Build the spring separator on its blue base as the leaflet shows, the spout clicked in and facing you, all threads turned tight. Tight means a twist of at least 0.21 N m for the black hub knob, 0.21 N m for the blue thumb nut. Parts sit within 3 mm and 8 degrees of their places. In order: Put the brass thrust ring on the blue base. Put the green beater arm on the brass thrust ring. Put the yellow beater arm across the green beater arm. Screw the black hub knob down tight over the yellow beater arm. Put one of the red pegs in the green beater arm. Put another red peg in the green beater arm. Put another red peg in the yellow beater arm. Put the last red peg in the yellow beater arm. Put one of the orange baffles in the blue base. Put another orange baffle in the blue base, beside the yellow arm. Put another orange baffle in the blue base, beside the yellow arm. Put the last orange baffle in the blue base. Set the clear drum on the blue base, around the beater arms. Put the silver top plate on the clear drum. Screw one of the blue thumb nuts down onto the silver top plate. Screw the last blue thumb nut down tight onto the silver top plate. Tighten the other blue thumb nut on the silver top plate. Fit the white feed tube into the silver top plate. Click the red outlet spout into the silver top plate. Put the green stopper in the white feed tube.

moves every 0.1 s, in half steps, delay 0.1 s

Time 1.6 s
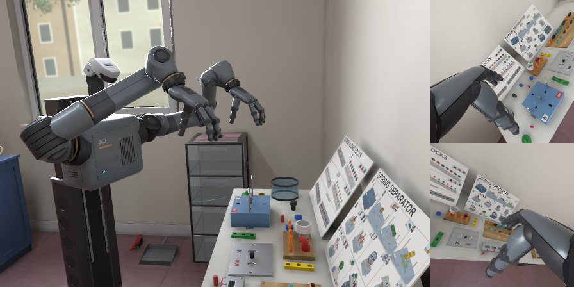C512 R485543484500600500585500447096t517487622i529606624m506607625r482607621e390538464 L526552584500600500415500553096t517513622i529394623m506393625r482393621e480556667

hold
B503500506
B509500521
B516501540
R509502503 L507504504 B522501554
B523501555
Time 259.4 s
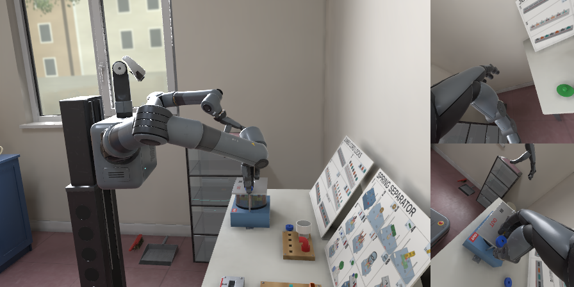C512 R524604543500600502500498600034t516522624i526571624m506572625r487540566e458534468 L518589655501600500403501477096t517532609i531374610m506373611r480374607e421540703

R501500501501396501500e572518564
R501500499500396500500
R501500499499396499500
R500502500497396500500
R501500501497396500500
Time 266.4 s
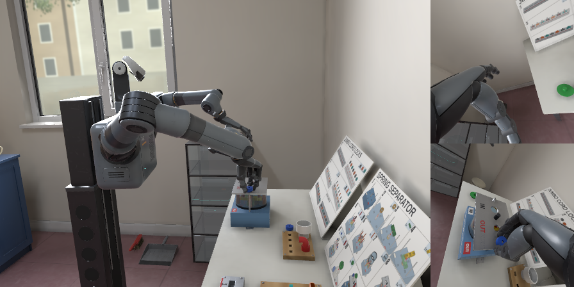C512 R524605544502600501569498572018t517528623i525562624m506564624r487542557e450525467 L518589656501600500403501477096t517532609i531374610m506373611r480374607e421540703

Rt500511497i500496498m500493497r500501499
R500500500500500500500t500509498i500497499m500494498
R500500500
Rt500507499i500497500m500496499
R501500499500498500500t500503500i500499500m500498500
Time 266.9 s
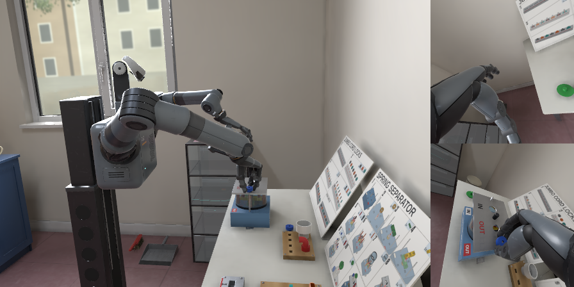C512 R524605544501600501571498570019t516528623i525563624m506564625r486543556e450524468 L518589656501600500403501477096t517532609i531374610m506373611r480374607e421540703

R501500499500496500500t501500500i500501500m500501500
R500500497500496500500t500499500
R500500500500494500500t500498499i500502499m500502499
R500500500500494500500i500502500m500502500
R500500500500494500500t500495500i501506500m500506500r500499502
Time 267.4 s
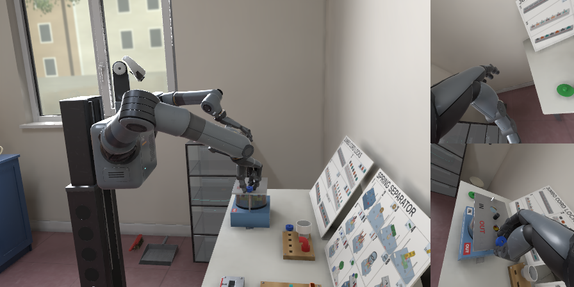C512 R524604544501600501568498573024t517526623i525565624m506566624r486543556e450525468 L518589656501600500403501477096t517532609i531374610m506373611r480374607e421540703

R500500500500494500500m500505500r500498506
R500500500500490500500t500498501i500504500r500497506
R500500500501464501500i500502500r500498506
R499500499501436501500r500499505
R501500496501418501500
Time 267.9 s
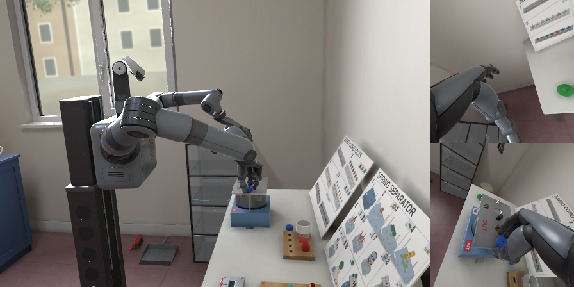C512 R524604544501600501552499586033t517522624i526571624m506571624r487540563e451529466 L518589656501600500403501477096t517532609i531374610m506373611r480374607e421540703

R503502497501406501500e551538519
R500502500503398500500
R501500501501396499500r500500501
R503500500500396500500
R501500499499396501500e569512573
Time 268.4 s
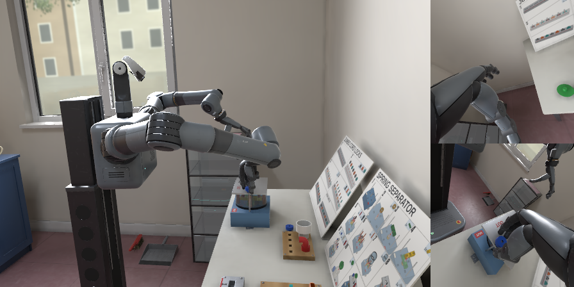C512 R524605543500600502464498593033t517522624i526571624m506572624r487540566e465539472 L518589656501600500403501477096t517532609i531374610m506373611r480374607e421540703

R501502499499396501500
R501500501499396499500
R501498501499396499500
R501500499497396500500
R503500500496396499500e525480569
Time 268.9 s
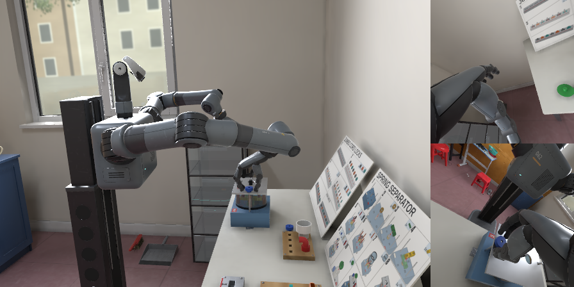C512 R524605543498600502402498521033t517522624i526571624m506572624r487540567e481542491 L518589656501600500403501477096t517532609i531374610m506373611r480374607e421541703

R501500501497396497500
R501498501499396499500e502442558
R501498499499396499500e495434551
R501498499497396497500
R500500500497396497500
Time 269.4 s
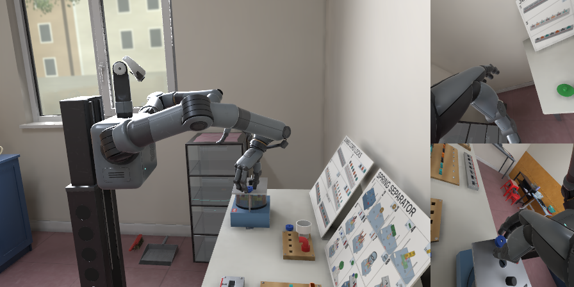C512 R524605543498600500428499430033t517522624i526571624m506572624r487540567e484532506 L518589656501600500403501477096t517532609i531374610m506373611r480374607e421541703

R501498499499396499500
R501498499500396500500e476456485
R500498500500396500500
R499498501500396500500
R499500501500398500500
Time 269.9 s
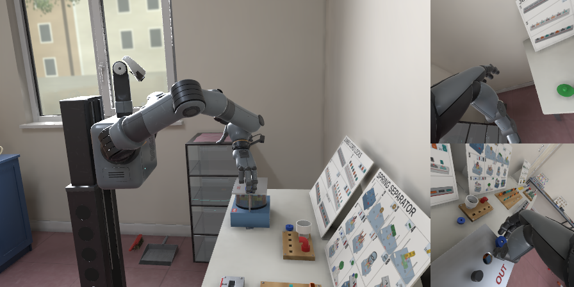C512 R524605544500600499519499402033t517522624i526571624m506572624r487540567e478521504 L518589656501600500403501477096t517532609i531374610m506373611r480374607e421540703

R499500501501398499500
R497500500503398500500
R497498500501398501500
R499498499500398500500
R497500497501398501500
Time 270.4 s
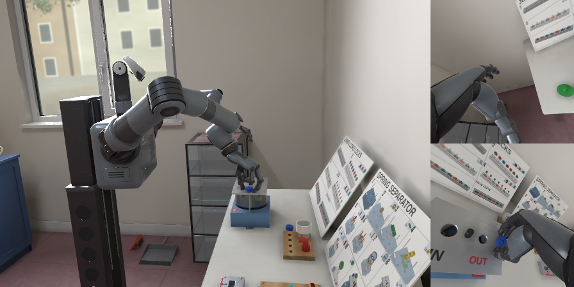C512 R524605544501600499592499461033t517522624i526571624m506572624r487540567e465518485 L518589656501600500403501477096t517532609i531374610m506373611r480374607e421540703

R497502497501402501500
R499502496501416501500
R500500497503426503500
R501500499504446501500
R504500499503476500500e490508490
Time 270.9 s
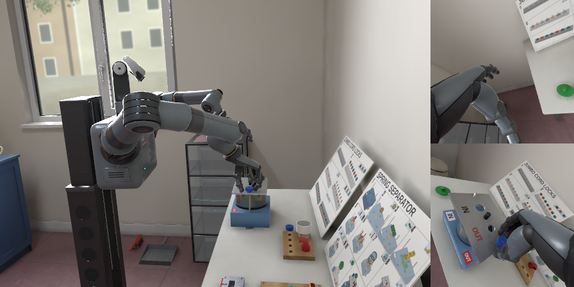C512 R523604544501600499591499541033t517522624i526571624m506572624r487540567e452525468 L518589656501600500403501477096t517532609i531374610m506373611r480374607e421540703

hold
R501498501501500501500
hold
hold
R500502497500502500500t500506500i500496500m500495500
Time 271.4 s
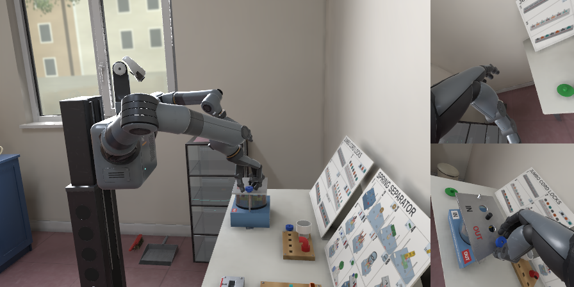C512 R524604544501600501589499546033t517522624i526571624m506572624r487540567e450527467 L518589656501600500403501477096t517532609i531374610m506373611r480374607e421541703

R500502500500504500500
R500500500500506500500t500506500i500496500m500495500
R500498500500506500500t500505500i500496500m500495500
R500498500500506500500t500500499i500496500m500495500
R500500500500510500500i500496500m500500499
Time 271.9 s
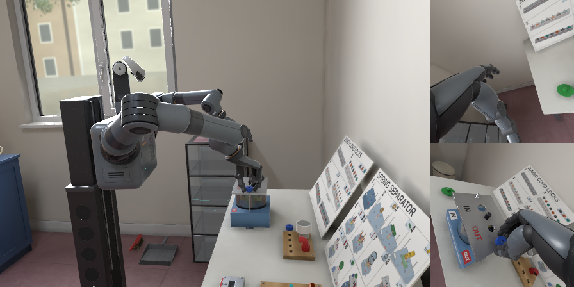C512 R524604544501600501591499542022t517528624i525566625m506566625r487540567e451526467 L518589656501600500403501477096t517532609i531374610m506373611r480374607e421541703

R499502501500534500500t501507499i500499500m500498499
R499500501500560500500t501514497i500498499m500496498r500500498
R500498500499576499500t502518496i500495498m500493498r500500497
R501500501499590499500t502517495i499493498m500492497
R504500501499602499500i499492498r500500497
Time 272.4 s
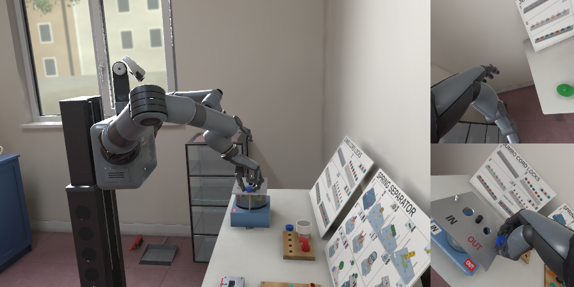C512 R523605544501600501600499496019t516530624i525566624m506566625r487540565e455522473 L518589656501600500403501477096t517532609i531374610m506373611r480374607e421541703

R504498501499606499500r500500497
R504498499497606500500r500500497
R504500499497604500500r500500497
R501500499497604500500e551512577
R501498499497606500500t503516495r500501497
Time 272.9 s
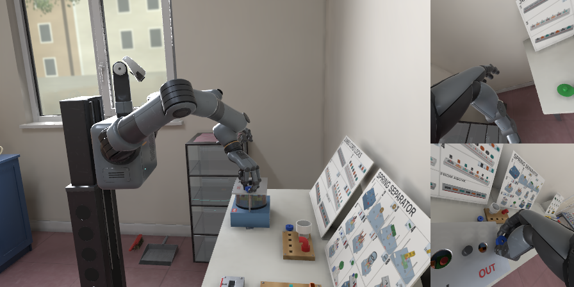C512 R524605544501600500552499415019t516530624i525565624m506565624r487540560e472520493 L518589656501600500403501477096t517532609i531374610m506373611r480374607e421541703

R500498497497606500500
R500500497499604499500
R500500497500602500500r500501499
R499498496500602500500
R497500497500604500500
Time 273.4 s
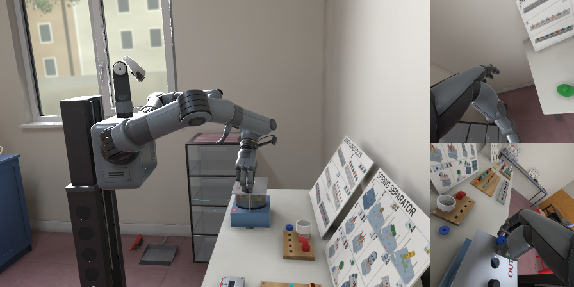C512 R525605543500600499457499410019t517530623i525565625m506565624r487541557e482529505 L518589656501600500403501477096t517532609i531374610m506373611r480374607e421541703

R497500497500604500500r500501499
R497498497500604500500
R496500499500604500500
R496500499500604500500
R496500499500602500500
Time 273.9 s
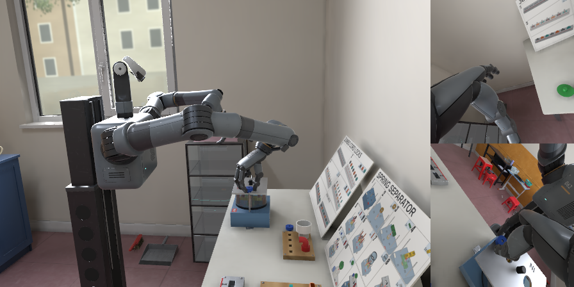C512 R525605543499600499401499487019t517529623i525565625m506565624r486543556e484539501 L518589656501600500403501477096t517532609i531374610m506373611r480374607e421541703

R496500499501602499500
R494498500501604499500e459496424
R496500501501606499500
R496500501501604499500
R496498501501604499500
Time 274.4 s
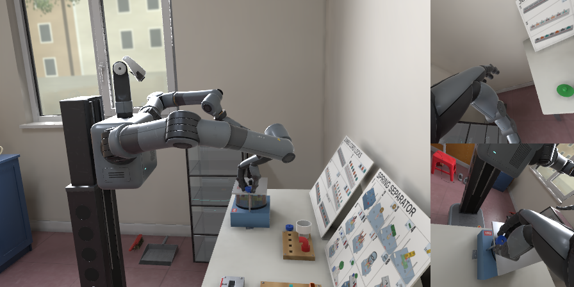C512 R524605543499600500434499575019t517529623i525565624m506565624r486543556e475540483 L518589656501600500403501477096t517532609i531374610m506373611r480374607e421541703

R497500503501604499500e427474435
R497500503500604497500
R497498503500604497500
R499498504500600497500
R499500504500588497500
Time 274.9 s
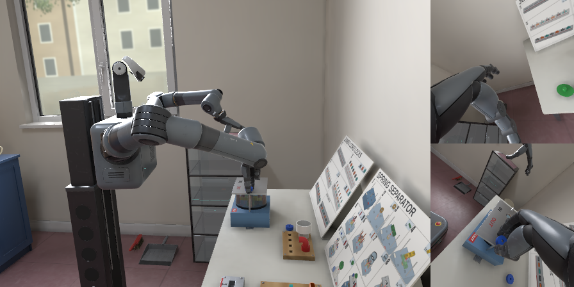C512 R524605543499600501526499597019t517530623i525565624m506565624r486543556e457534468 L518589656501600500403501477096t517532609i531374610m506373611r480374607e421541703

R499498504500578497500
R499498504500562497500
R500498503501532499500
R500498503
hold
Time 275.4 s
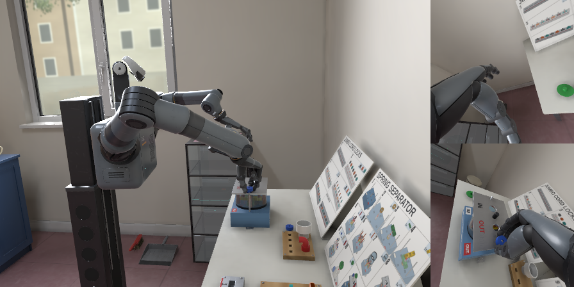C512 R524605543501600502572498570019t517529623i525565624m506565624r486543556e450523469 L518589656501600500403501477096t517532609i531374610m506373611r480374607e421541703

hold
R500498503499498499500t501510498i500496499m500496499
R500498503499496499500t500502500i500499500m500499500
R499498501500494500500t500499500i500501500m500501500
R499500501500494500500t500499500i500502500m500502500
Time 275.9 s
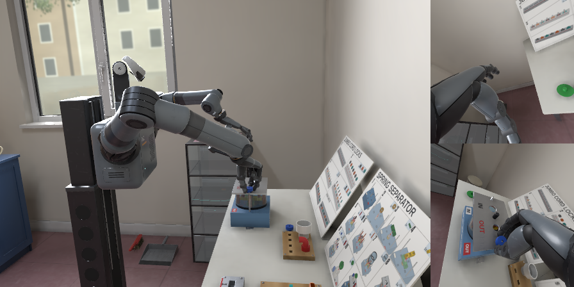C512 R524605544501600501570498571021t516528624i525565625m506565625r486543556e450523469 L518589656501600500403501477096t517532609i531374610m506373611r480374607e421541703

R500500500500494500500t500499500i500502500m500502500
R500500500500494500500t500498500i500503500m500503500
R500500500500494500500t500495500i500504500m500505500r500499503
R500500500500490500500t500495499m500504500r500498506
R499500499500464500500t500497500i500502500r500498507
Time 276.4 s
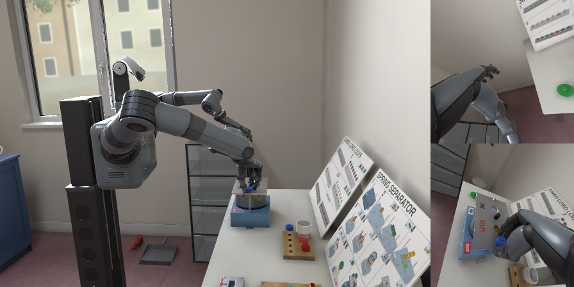C512 R524605544501600501566498575030t516524624i526570625m506570625r487542558e450524468 L518589656501600500403501477096t517532609i531374610m506373611r480374607e421541703

R499500499501434501500i500501500r500499506
R501502496501418501500i500501500r500500504
R503502497503404500500r500500503e551538519
R503500500503396500500
R501500501500392500500
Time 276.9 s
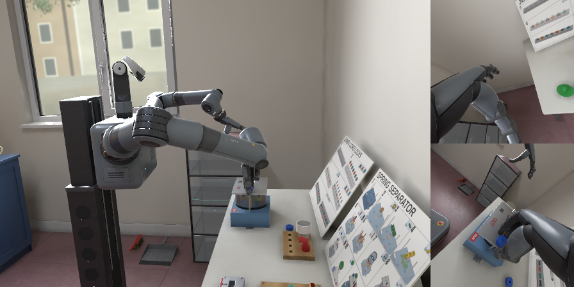C512 R524605543500600502501498600033t516522624i526571625m506571625r487540566e458535468 L518589656501600500403501477096t517532609i531374610m506373611r480374607e421541703

R500500500500392500500
R501500499500392500500
R503500500499392501500
R501502501497392500500e556502585
R501500501497408500500
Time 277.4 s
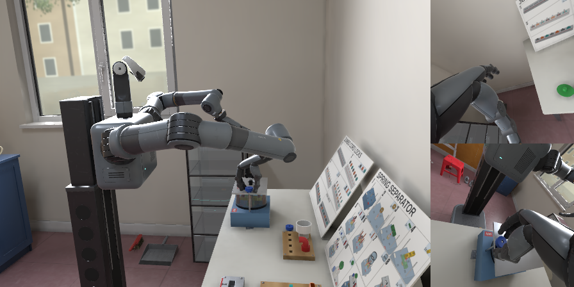C512 R524605543498600502415498553034t516522624i526572625m506571625r487540567e476542484 L518589656501600500403501477096t517532609i531374610m506373611r480374607e421541703

R500500500497450500500
hold
R501500496
hold
Rt500506500i500496500m500495500
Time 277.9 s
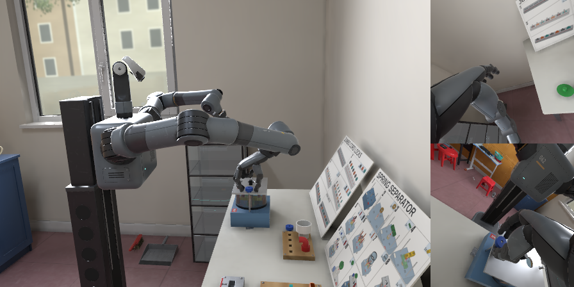C512 R524605543498600501403498524033t516522624i526572625m506571625r487540567e481541494 L518589656501600500403501477096t517532609i531374610m506373611r480374607e421541703

R500500500499502499500i500495500
R500500500499504499500t500506500i500495500m500495500
R499500499500506500500t500501500i500495500m500495500
R499500499500506500500i500495500m500495500
R500500500500506500500i500495500m500495500
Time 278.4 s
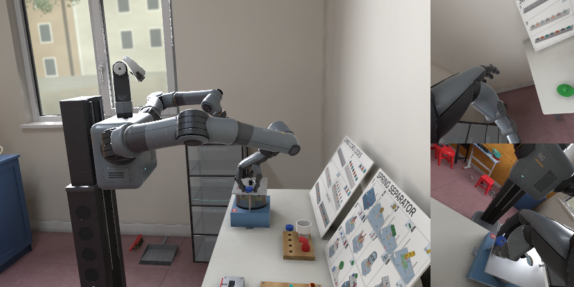C512 R524605543499600500404498527023t516526624i525565625m506565625r487540567e481541493 L518589656501600500403501477096t517532609i531374610m506373611r480374607e421541703

R500500500500520500500t501504499i500499500m500499499
R500502500500560500500t501511498i500497499m500497498r500500499
R499502499500592500500t502517496i500495498m500494497r500500497
R497500497500604500500t502518495i499492497m500492497e445488424
R497500500500606500500m500491497r500500497
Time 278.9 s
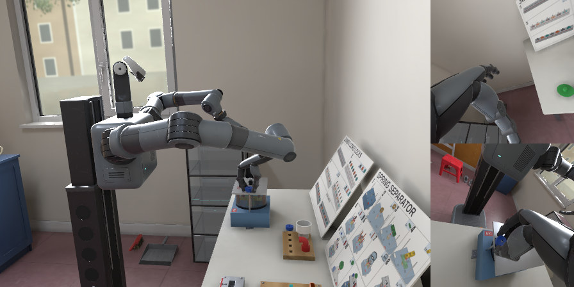C512 R524605543499600501429499570020t516528624i525564625m506564625r487540565e476541484 L518589656501600500403501477096t517532609i531374610m506373611r480374607e421541703

R496500501500606500500r500500497
R497500500501606499500r500500497
R499500501500606497500t503517495r500500497
R499500501499602499500e437458470
R499498501500594500500r500501497
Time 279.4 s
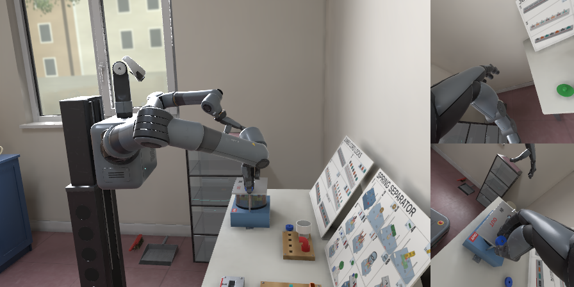C512 R524605543500600501521499598019t516528623i525563624m506564625r487540560e458536468 L518589656501600500403501477096t517532609i531374610m506373611r480374607e421541703

R499500501501584499500
R499498501501556499500
R499498501501524499500r500501499
hold
hold
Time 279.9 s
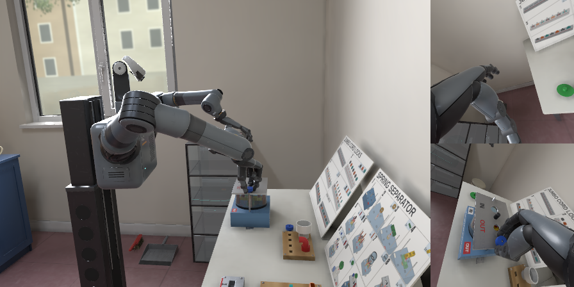C512 R524605543501600502567497574019t516528623i525563624m506564625r487542557e450525467 L518589656501600500403501477096t517532609i531374610m506373611r480374607e421540703

Rt503513497i500494499m500492497r500501499
Rt503512497i500495499m500493497
Rt502508498i500497499m500496498
Rt500502500i500499500m500499500r500499501
Rt499500500i500501500m500501500
Rt500499500i500501500m500501500
Rt500499500i500502500m500502500
Rt500498500i500503500m500503500
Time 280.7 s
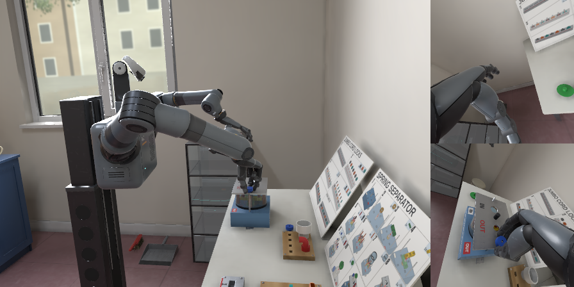C512 R524605544501600502566498575023t515526624i525565625m506566625r487542557e450525467 L518589656501600500403501477096t517532609i531374610m506373611r480374607e421540703

Rt501495500i501506500m500507500r500500502
Rr500499505
Rt501498500i500504500r500499505
Rm500501500r500499505
Rr500499504
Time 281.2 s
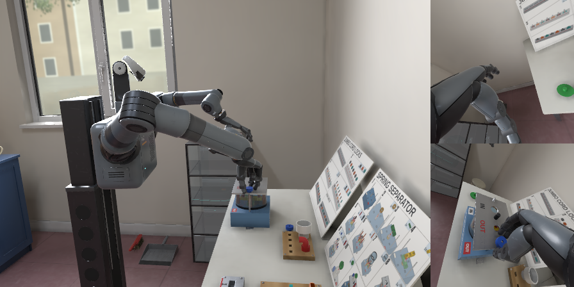C512 R524605544501600502566498575034t516521624i526571625m506573625r487541562e450525467 L518589656501600500403501477096t517532609i531374610m506373611r480374607e421540703

Rr500500503
Rr500500502
hold
Rr500500501
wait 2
R500480500499500501500t501499500i500501500 L500486514500498500500
R500462500499496501500 L502474530500492500500
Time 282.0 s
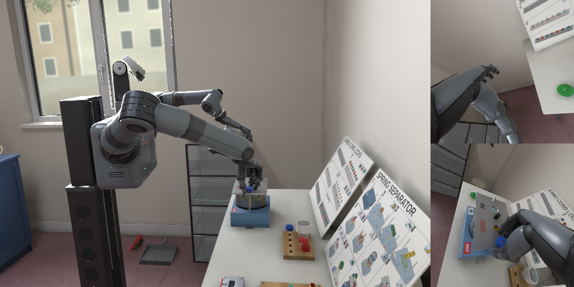C512 R524605544501600502566498575034t516522624i526572625m506573625r487540567e450525467 L518589656500600500403501477096t517532609i531374610m506373611r480374607e421540703

R504462499500472500500i500501500 L501482551500486500500
R510472498500444500500 L502500566500482500500
R518482493501420501500 L505516552500486500500
R524488493501408501500 L505522527500492500500
R524492493501404501500e571526541 L503516511
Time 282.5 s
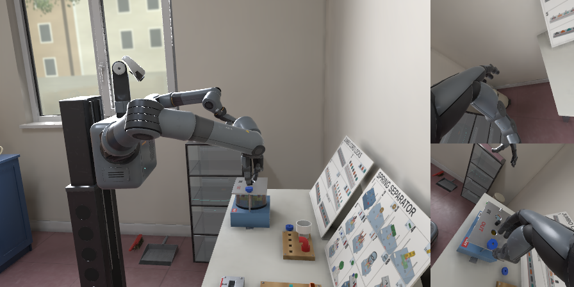C512 R526596542500600501525499597036t517521624i526573625m506573625r487540567e453530467 L518588669501600500406501465096t517532609i531374610m506373611r480374607e417543703

R523494494501402501500
R521494495500402500500
R518496495500402500500
R518500493499404501500
R520500494497404500500
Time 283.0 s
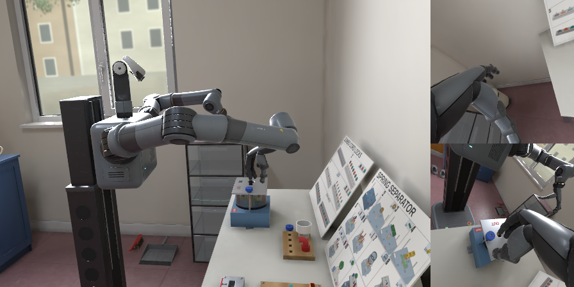C512 R532595541499600502438498578036t517521624i526573625m506573625r487540567e473537482 L519589670501600500407501464096t517532609i531374610m506373611r480374607e416543703

R518500495497402500500
R517500494497402500500
R517502494497402500500e524486590
R517502494497402497500e513456588
R517500494497404497500e501450574
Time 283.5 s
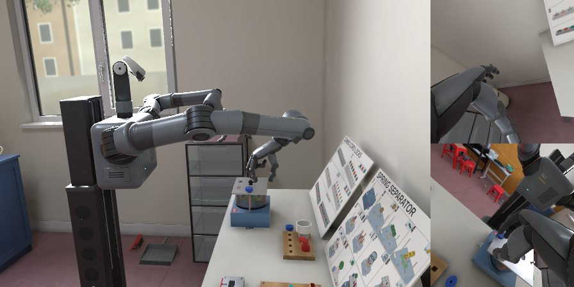C512 R537595539498600501400498498036t517521624i526573625m506573625r487540567e486540506 L519589670501600500407501464096t517532609i531374610m506373611r480374607e416543703

R517500491497404497500e495456551
R517502491497402497500
R518504490499402499500
R518504490499402499500
R518504490497402497500
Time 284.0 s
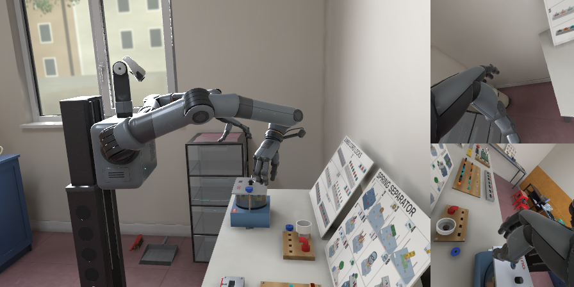C512 R541596538499600500441499419036t517521624i526573625m506573625r487540567e484529517 L519589670501600500407501464096t517532609i531374610m506373611r480374607e416543703

R517506491499402499500
R517506491499402499500e470454468
R517508491501402499500e465456458
R515510493501402499500
R515512493500402500500
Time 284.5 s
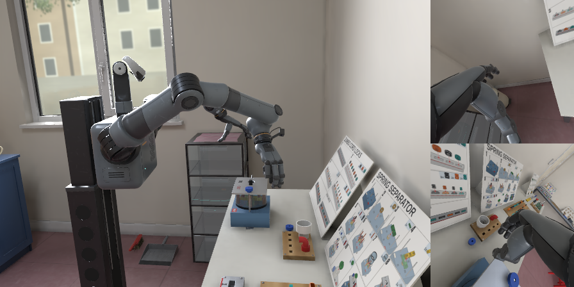C512 R546598536500600499529499404036t517521624i526573625m506573625r487540567e477517510 L519589670501600500407501464096t517532609i531374610m506373611r480374607e416543703

R518512493500404500500
R518516493503404500500
R518520493503404500500
R520526491503406500500e471526427
R521536490503414500500
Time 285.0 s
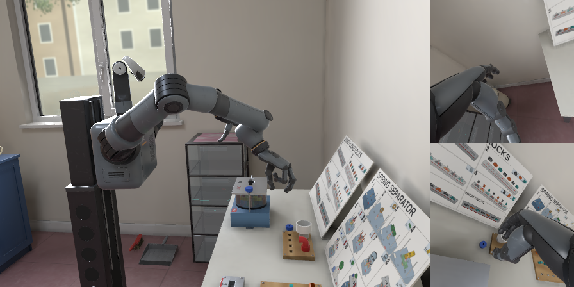C512 R550603534501600499594499465036t517521624i526573625m506573625r487540567e468517491 L519589670501600500407501464096t517532609i531374610m506373611r480374607e416543703

R528562488503448500500
R532588487503482497500
R524596493
R514586497
R506564497
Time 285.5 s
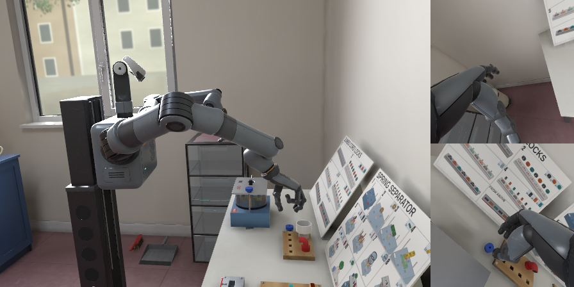C512 R557622532501600500600499497036t517521624i526573625m506573625r487540567e471528485 L519589670501600500407501464096t517532609i531374610m506373611r480374607e416543703

R500542497e516516512
R499522499e507502510
hold
R500500500500500500500
hold
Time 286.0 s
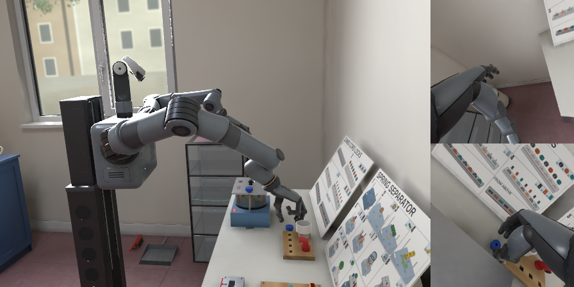C512 R558630532502600500600498497036t517521624i526573625m506573625r487540567e475532488 L519589670501600500407501464096t517532609i531374610m506373611r480374607e416543703

hold
hold
R501506499501500501500
R501512499
R499520499
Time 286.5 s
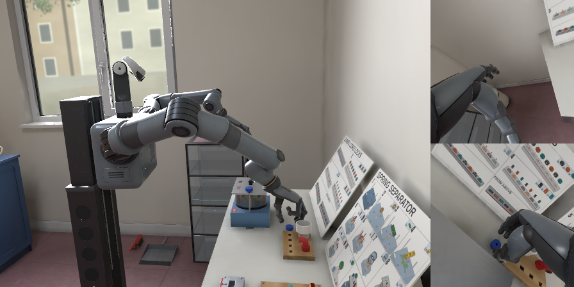C512 R558631532501600501600499496036t517521624i526573625m506573625r487540567e475533487 L519589670501600500407501464096t517532609i531374610m506373611r480374607e416543703

R499526499
R500526500
R500520500
R500512500
hold
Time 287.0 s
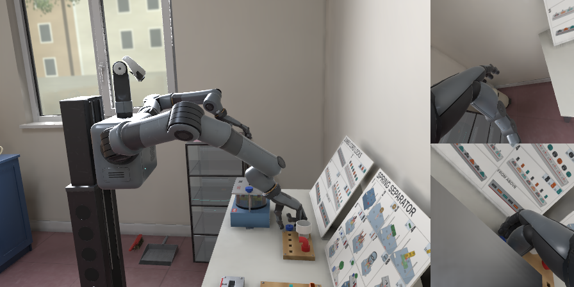C512 R558637532501600501600499497036t517521624i526573625m506573625r487540567e477536488 L519589670501600500407501464096t517532609i531374610m506373611r480374607e416543703

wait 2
Rt500506500i500495500m500494500
hold
Rt500506500i500495500m500494500
Rt500505500i499495500m500494500
Rt500505500i500495500m500494500
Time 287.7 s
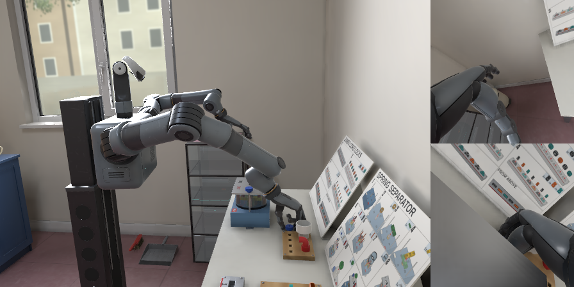C512 R558637532501600501600499497025t517526624i525568625m506567625r487540567e477536489 L519589670501600500407501464096t517532609i531374610m506373611r480374607e416543703

Rt500500499i499494500m500499500
Rt500505498i500498499m500498498
Rt501512496i500496498m500495497r500500498
Rt501514497r500500497
hold
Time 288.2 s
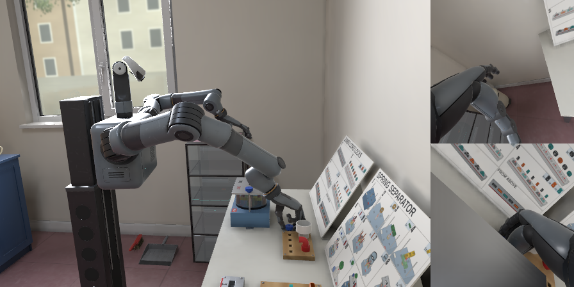C512 R558637532501600501600499497021t517528623i525565625m506564624r487540566e477536489 L519589670501600500407501464096t517532609i531374610m506373611r480374607e416543703

Rt501511498i500495499m500495498r500500497
Rm500494498r500500497
hold
Rr500500497
hold
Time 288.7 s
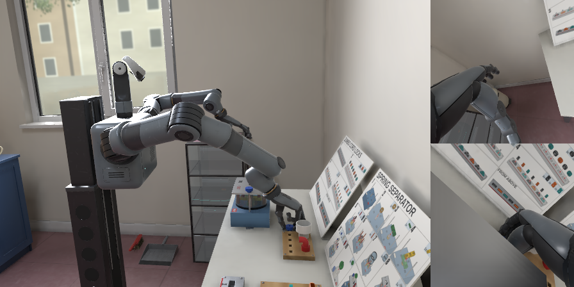C512 R558637532501600501600499497020t517529624i525565625m506564624r487540561e477536489 L519589670501600500407501464096t517532609i531374610m506373611r480374607e416543703

R499488501
R499466501500496500500r500501498
R496438504500492500500
R490416513500484500500
R485406527500478500500t501511497i500494498r500501498
